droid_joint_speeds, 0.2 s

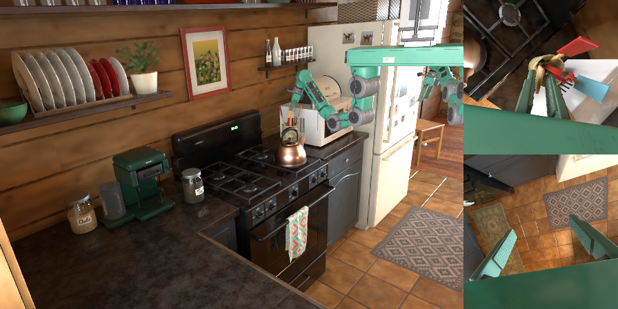R joints -24 36 66 13 138 143 -112, 545 63 335, -3 24 -97, 99 -9 -5, 104. L joints 71 3 52 80 111 146 -14, 143 764 290, -4 40 -91, 86 48 18, 19. Torso joints 588. Base. Camera -1701 -371 816, 69 63 -36, 65 -75 -8

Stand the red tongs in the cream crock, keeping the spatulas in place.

[0.00, 0.00, 0.00, 0.00, 0.00, 0.00, 0.00, 0.00, -0.03, -0.09, 0.25, -0.05, -0.22, 0.23, -0.21, 0.73, 0.000, 0.000, 0.000, 0.00]
